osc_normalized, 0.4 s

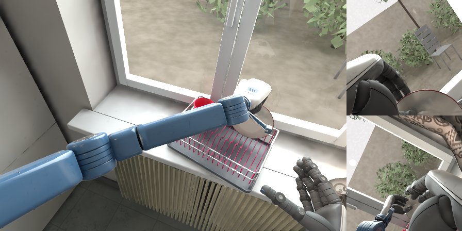R 754 -225 1168, 38 91 16, 92 -37 -9, 136, tips 21 -15 175, 30 148 177, 6 149 178, -18 150 173, -40 147 146. L 1084 -48 1068, 53 -2 -85, -85 5 -53, 32, tips 21 -40 176, 30 -93 178, 5 -93 178, -18 -94 172, -39 -97 155. Camera 350 -136 1668, 58 39 -71, 58 -81 3

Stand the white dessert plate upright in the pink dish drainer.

[0.000, 0.000, 0.000, 0.000, 0.000, 0.000, -1.00, 0.000, 0.000, 0.000, 0.000, 0.000, 0.000, 0.000, 0.000, 0.000, 0.000, 0.000, 0.000, 0.000, 0.000, 0.000, -0.060, -0.001, 0.144, 0.002, -0.068, -0.001, 0.53, 0.000, 0.000, 0.000, 0.000, 0.000, 0.000, 0.000, 0.000, 0.000, 0.000, 0.000, 0.000, 0.000, 0.000, 0.000]
